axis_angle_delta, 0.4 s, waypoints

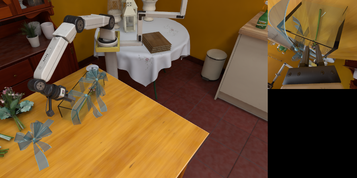R 604 -159 100, -34 52 -78, -23 -85 -47, 16. Camera 1302 118 761, -75 4 -65, 5 100 0

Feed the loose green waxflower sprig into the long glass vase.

position: 1.4 -2.1 6.6; rotation: 0.03 -0.88 -0.47 0.1; gripper: 5.0
